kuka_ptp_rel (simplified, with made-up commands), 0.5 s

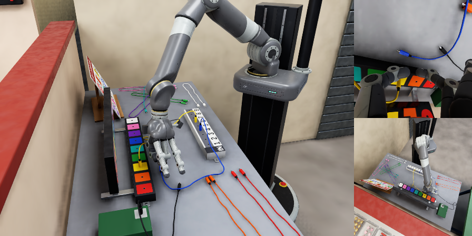R joints 38 47 25 97 -28 33 -77, 663 -172 860, 23 7 -97, 44 88 17, 13, tips 0 -19 158, 30 124 157, 0 17 160, -30 124 158. Torso joints 778. Base. Camera 1370 367 1535, -74 -47 -48, -53 85 -1

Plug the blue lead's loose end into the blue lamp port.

PTP_REL {A1 -17.91, A2 -4.35, A3 -19.51, A4 9.20, A5 2.69, A6 -22.38, A7 27.85}
GRIP(1.0)
SET_thumb({thumb_x 0.0, thumb_y 6.2, thumb_z -3.0})
SET_index({index_x 0.0, index_y -2.5, index_z 1.5})
SET_middle({middle_x 0.0, middle_y -9.7, middle_z -4.6})
SET_ring({ring_x 0.0, ring_y -1.2, ring_z 1.1})
